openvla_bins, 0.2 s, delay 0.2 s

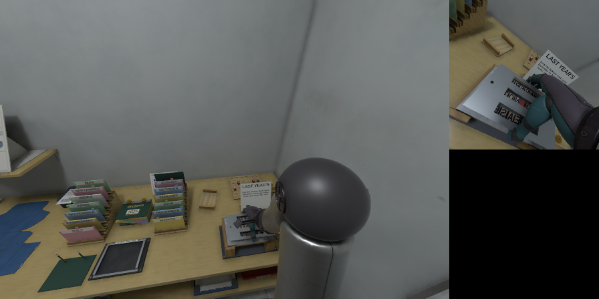R 113 352 697, -4 84 53, -14 -53 83, 96, tips 15 -18 119, 21 113 120, 4 112 122, -13 112 119, -29 105 102. Base. Camera 785, 0 -84 -54

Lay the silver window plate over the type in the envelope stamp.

128 129 129 130 127 128 255 128 128 128 128 128 128 128 128 128 128 128 128 128 128 128 128 128 128
